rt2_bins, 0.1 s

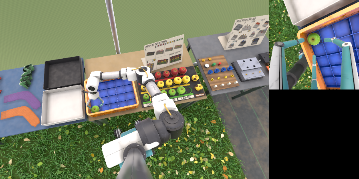R 427 184 152, -14 27 -95, 44 -84 -31, 83, tips 0 -48 199, 42 24 200, -42 24 200. Base. Camera 29 -25 1253, 33 -14 -93, -39 -92 0

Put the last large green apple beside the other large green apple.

0 127 130 119 128 128 128 133 128 128 128 128 128 128 128 128 128 128 128 128
